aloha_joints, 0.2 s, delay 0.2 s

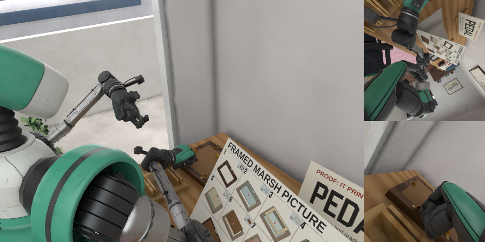R joints 35 17 -52 96 -22 -73 67, 583 -56 34, 42 -8 -91, 89 -18 42, 0, tips 21 44 80, 18 47 124, 6 43 74, -10 40 66, -22 39 60. L joints 54 22 -29 91 120 -96 125, 413 -17 345, -45 -81 38, 20 32 93, 51, tips 15 -14 124, 24 -79 125, 6 -80 125, -10 -41 66, -22 -39 60. Torso joints 285. Base. Camera -221 -544 714, 76 46 -46, 48 -87 -8
[0.939, 0.382, -0.498, 1.587, 2.095, -1.678, 2.177, 0.53, 0.015, -0.014, 0.124, 0.024, -0.079, 0.125, 0.006, -0.080, 0.125, -0.010, -0.041, 0.066, -0.022, -0.039, 0.060, 0.609, 0.298, -0.902, 1.670, -0.377, -1.268, 1.166, 0.00, 0.021, 0.044, 0.080, 0.018, 0.047, 0.124, 0.006, 0.043, 0.074, -0.010, 0.040, 0.066, -0.022, 0.039, 0.060, 0.285, 0.000, 0.000, 0.000]

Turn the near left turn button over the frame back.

[0.939, 0.383, -0.497, 1.589, 2.096, -1.678, 2.177, 0.53, 0.015, -0.014, 0.124, 0.024, -0.080, 0.125, 0.006, -0.080, 0.125, -0.010, -0.041, 0.065, -0.021, -0.039, 0.060, 0.652, 0.261, -0.889, 1.574, -0.363, -1.224, 1.157, 0.00, 0.021, 0.044, 0.080, 0.017, 0.049, 0.124, 0.006, 0.043, 0.074, -0.010, 0.040, 0.066, -0.022, 0.039, 0.060, 0.285, 0.000, 0.000, 0.000]
